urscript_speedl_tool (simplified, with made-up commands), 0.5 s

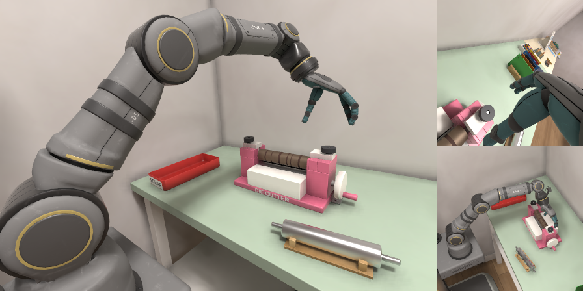R 255 98 490, 0 100 1, 86 1 -51, 81, tips 13 -10 103, 18 89 104, 3 90 105. Base. Camera 313, -2 28 96, 100 8 0

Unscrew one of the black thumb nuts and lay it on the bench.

speedl(in_tool([-0.001, 0.005, 0.049, 0.00, -0.01, 0.00]), a=5)
rq_move(14)
set_thumb([0.000, 0.015, 0.002])
set_index([0.000, -0.015, 0.002])
set_middle([0.000, -0.016, 0.000])
set_base([0.000, 0.000, 0.000])
